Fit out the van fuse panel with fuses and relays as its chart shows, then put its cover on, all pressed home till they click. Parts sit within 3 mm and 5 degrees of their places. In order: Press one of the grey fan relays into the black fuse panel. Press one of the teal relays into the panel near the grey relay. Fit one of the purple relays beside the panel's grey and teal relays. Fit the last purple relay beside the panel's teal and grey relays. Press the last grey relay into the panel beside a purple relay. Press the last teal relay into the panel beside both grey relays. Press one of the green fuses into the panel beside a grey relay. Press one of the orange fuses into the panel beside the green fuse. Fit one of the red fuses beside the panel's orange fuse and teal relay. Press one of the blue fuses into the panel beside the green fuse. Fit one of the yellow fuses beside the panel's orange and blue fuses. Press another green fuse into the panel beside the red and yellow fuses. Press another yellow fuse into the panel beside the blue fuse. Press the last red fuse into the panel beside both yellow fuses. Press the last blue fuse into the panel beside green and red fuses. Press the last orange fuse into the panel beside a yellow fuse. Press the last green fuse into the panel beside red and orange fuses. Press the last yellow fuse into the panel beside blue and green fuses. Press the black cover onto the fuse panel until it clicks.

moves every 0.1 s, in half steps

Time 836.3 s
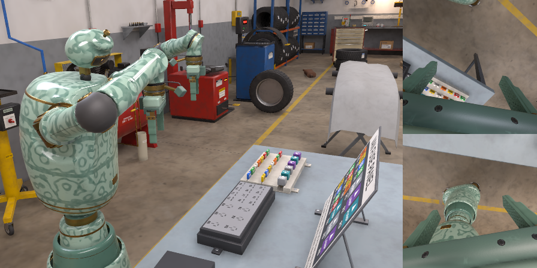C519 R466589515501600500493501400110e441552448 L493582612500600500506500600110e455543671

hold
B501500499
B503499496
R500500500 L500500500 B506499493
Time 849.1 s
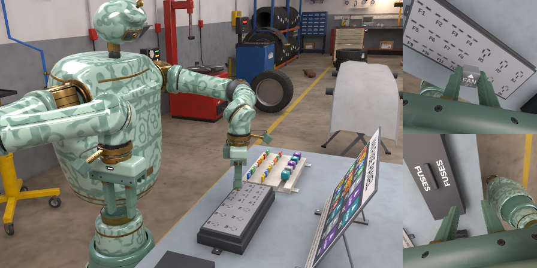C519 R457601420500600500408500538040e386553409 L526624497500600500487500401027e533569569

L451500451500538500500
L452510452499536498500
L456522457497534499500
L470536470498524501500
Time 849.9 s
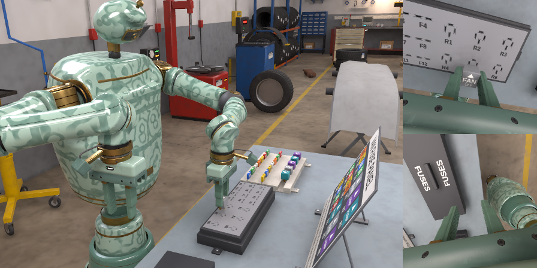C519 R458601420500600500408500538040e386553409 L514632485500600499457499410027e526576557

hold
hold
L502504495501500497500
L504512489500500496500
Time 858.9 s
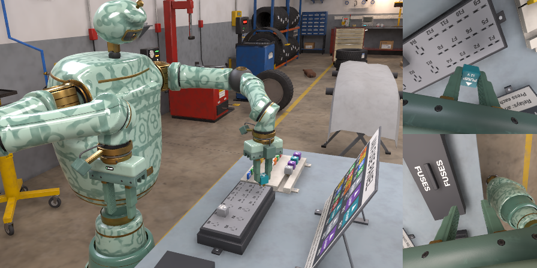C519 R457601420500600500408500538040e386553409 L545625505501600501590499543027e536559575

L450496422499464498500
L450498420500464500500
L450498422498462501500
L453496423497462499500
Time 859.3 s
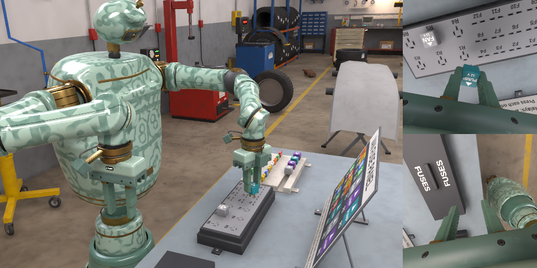C519 R457601419500600500408500538040e386553409 L535624489501600501575499566027e530557559

L450496422499462498500
L452498421499464498500
L455508426497464499500
L459526435497466499500
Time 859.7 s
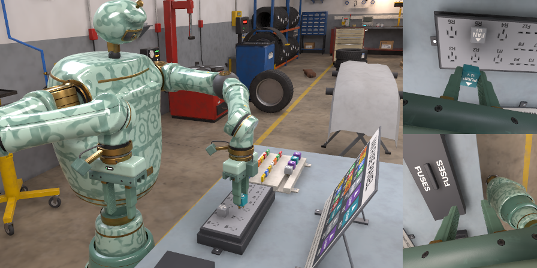C519 R457601419500600500408500538040e386553409 L526625472501600501555498584027e519558543

L470542452497472499500
L482550473499484498500
L496540491499494498500
L500520500
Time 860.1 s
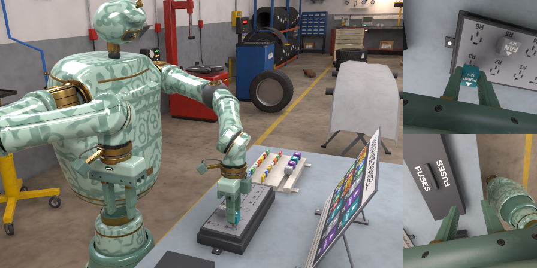C519 R457601419500600500408500538040e386553409 L521634465501600501543499590027e511564535

hold
hold
hold
L498504501499500503500
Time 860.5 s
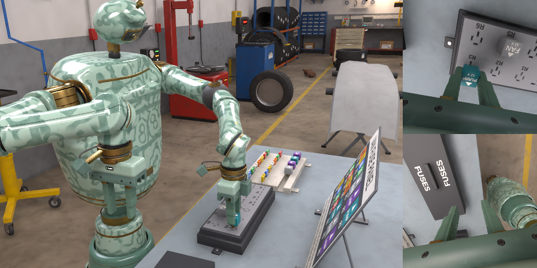C519 R457601419500600500408500538040e386553409 L521634465502600500543499590027e512564535

L496508502500500504500
L499512503500500504500
L498514501
L498516501
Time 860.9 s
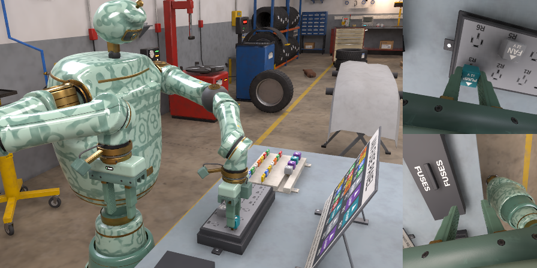C519 R457601420500600500408500538040e386553409 L521637465499600500543500590027e511566535

L501520502
L501522502
L501526502
hold
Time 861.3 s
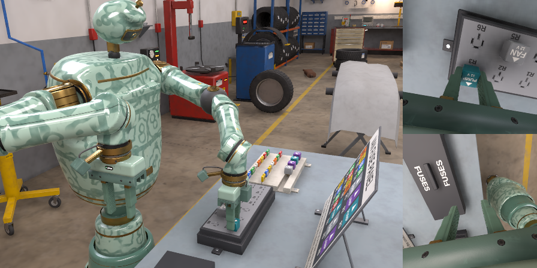C519 R457601420500600500408500538040e386553409 L521639465499600500543500590027e510568535

L501514502
L501506502
L501498502
hold
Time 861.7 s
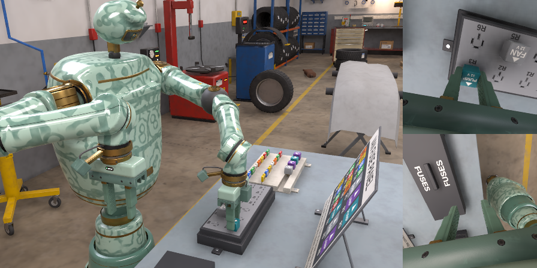C519 R457601419500600500408500538040e386553409 L521639465499600500543500590027e511568535

hold
hold
hold
L501498502500500500510
hold
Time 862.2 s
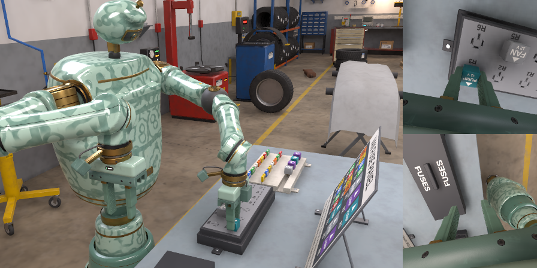C519 R457601419500600500408500538040e386553409 L521639465499600500543500590028e511568535

hold
hold
L500494500
L502472504
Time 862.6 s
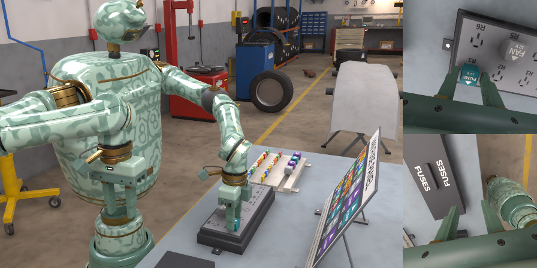C519 R457601419500600500408500538040e386553409 L521638466499600500543500590037e511567535

L506448513500502500500e523460515
L521446539500512500500
L536458565500524500500
L550476587500534500500
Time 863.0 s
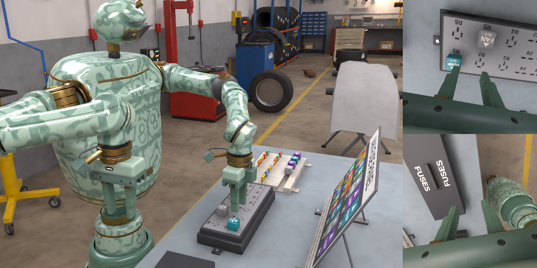C519 R457601419500600500408500538040e386553409 L526628475500600500553500585037e520560543

L555490598501538502503
L558500601503540501500
L558504601503540501500
L557504601501540502500
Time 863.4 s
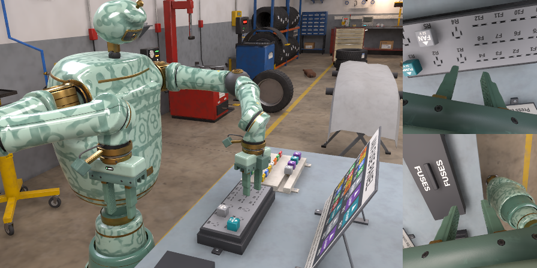C519 R457601419500600500408500538040e386553409 L538628495500600500574500567040e532559563

L558504603500540500500
L559504602502540499500
L558506601503540501500
L558506601503542501500
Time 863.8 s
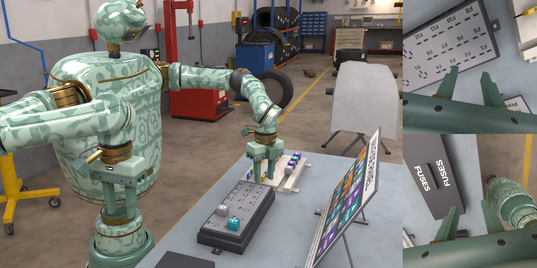C519 R457601420500600500408500538040e386553409 L551629516500600501591500543040e537561583

L557504601500540500500
L556504600500538500500
L558504599500540500500
L558504599502540499500
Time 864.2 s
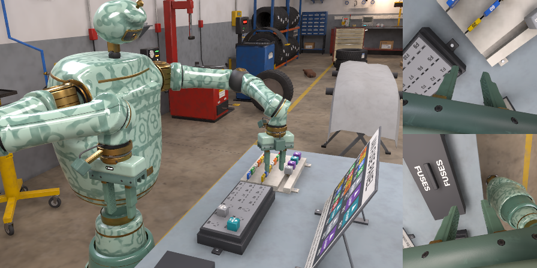C519 R457601420500600500408500538040e386553409 L562630537500600501599500515040e537564601

L558504601502540499500
L558502601500540500500e488500562
L558502599500540500500
L558502599500540500500
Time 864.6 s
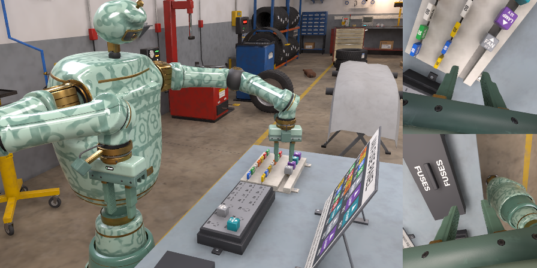C519 R457601420500600500408500538040e386553409 L574630557500600501599501486040e534565614

L556506600502540499500
L556512595501538497500
L548520583499534498500
L534534559500526500500
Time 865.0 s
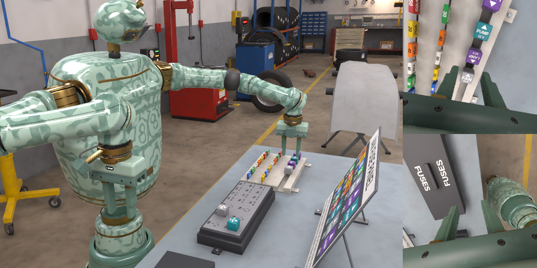C519 R457601420500600500408500538040e386553409 L585633576500600501592500461040e531567622

L519542535502516499500
L509530513
L501510502
L499500498499500498500
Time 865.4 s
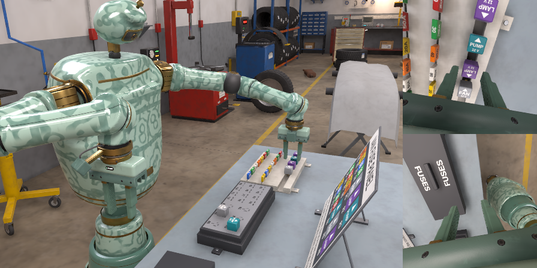C519 R457601420500600500408500538040e386553409 L587639579500600502590501457040e531570622

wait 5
L498498501
hold
hold
L500498500
hold
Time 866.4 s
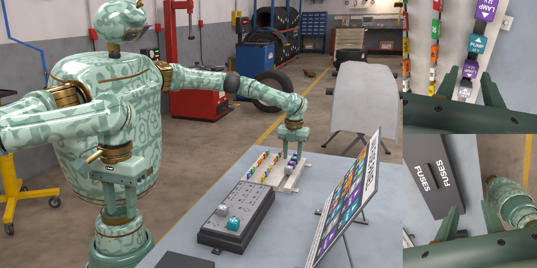C519 R457601420500600500408500538040e386553409 L587638579500600501590500457040e531570622

L500506500
L500518500
L499528498
L499530498
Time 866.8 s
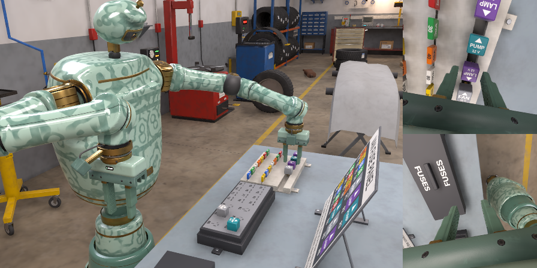C519 R457601420500600500408500538040e386553409 L587643578500600501590500457040e531572621

L500522500
L499514503
L499508503
hold
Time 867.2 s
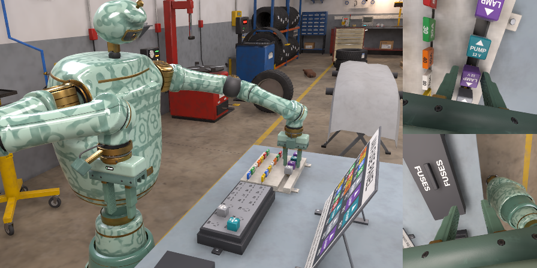C519 R457601420500600500408500538040e386553409 L587646579500600501590500457040e531573621

hold
L500498500500498500460
hold
hold
hold
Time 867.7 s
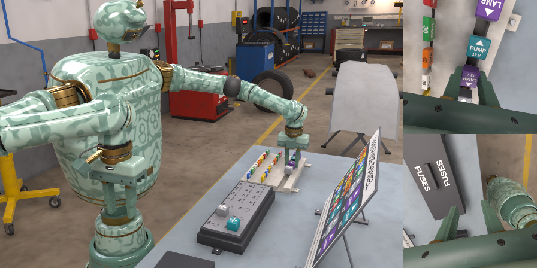C519 R457601420500600500408500538040e386553409 L587646579500600501591500458027e531573620

L499494498
L497470499
L497444499
L490426489500494500500
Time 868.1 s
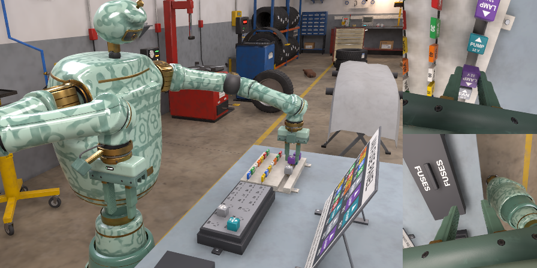C519 R457601420500600500408500538040e386553409 L587638578501600501591500458027e531571622

L480424474500484500500
L465436452501474502500e505464497
L449454434501468502500e509468487
L439472416501466502500
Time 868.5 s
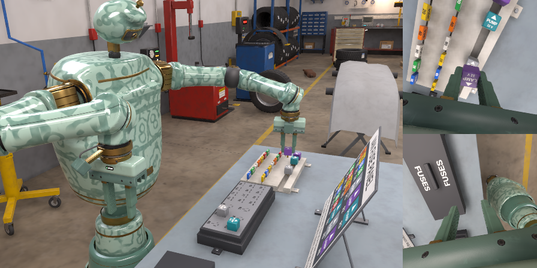C519 R457601420500600500408500538040e386553409 L579626567501600501597499476027e532564622

L431486409498462501500
L429496406498462501500
L428498404501462502500
L431496405501462502500
